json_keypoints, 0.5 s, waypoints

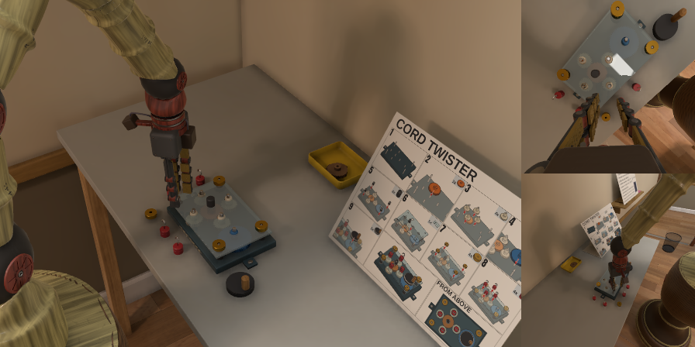R 425 286 95, 1 0 -100, -66 -75 -1, 36. Base. Camera 42 -740 1034, 38 67 -64, 87 -50 -1
{"arm": {"points": [424.1, 286.5, 214.8, 444.0, 307.4, 95.0, 406.8, 265.4, 94.6]}, "base": [0.0, 0.0, 0.000]}

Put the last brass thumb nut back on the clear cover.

{"arm": {"points": [380.1, 337.7, 198.0, 391.1, 364.4, 78.2, 371.2, 311.9, 77.8]}, "base": [0.1, 0.1, 0.000]}
